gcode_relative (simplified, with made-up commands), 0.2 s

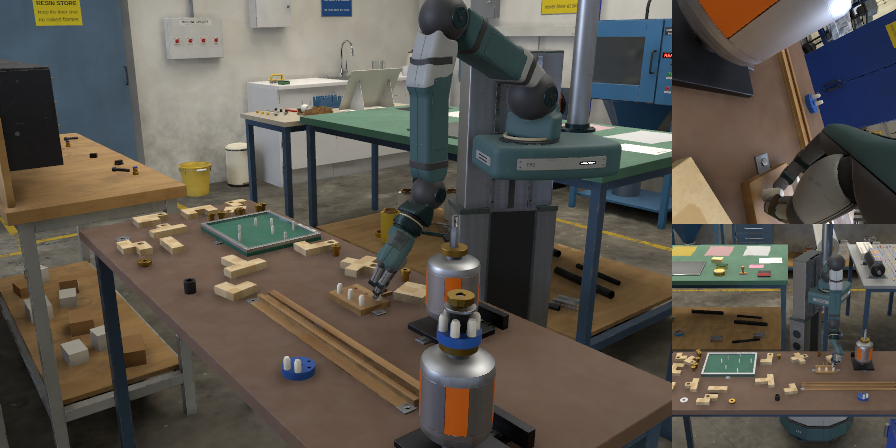R 287 -392 35, -20 -33 -92, 85 -53 0, 0, tips 15 37 124, 16 59 125, 7 44 68. Base. Camera 1526 -570 569, -95 7 -29, 8 100 -2

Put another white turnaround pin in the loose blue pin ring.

G91 G1 X0.2 Y-0.2 Z8.1
M100 (middle) 0.0 0.1 -1.8
